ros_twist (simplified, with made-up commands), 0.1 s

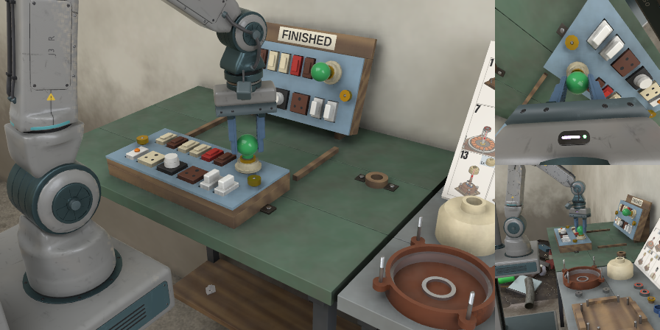R 408 -105 95, 0 0 -100, -71 70 0, 39. Camera -324 -735 565, 67 58 -47, 64 -77 -4

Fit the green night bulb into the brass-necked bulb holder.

twist: {linear: {x: -0.003, y: -0.003, z: -0.028}, angular: {x: 0.00, y: 0.00, z: 0.00}}
gripper: {position: 0.031}
